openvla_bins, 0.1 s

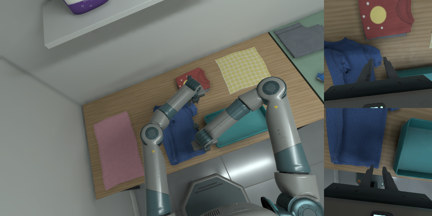R 250 232 1081, 20 36 91, 93 -35 -7, 33. L 204 -34 1188, 18 30 94, 94 -35 -6, 41. Base. Camera 1207, -20 -36 -91

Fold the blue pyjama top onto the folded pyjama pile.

131 131 135 128 128 128 61 132 130 135 128 128 128 81 128 128 128
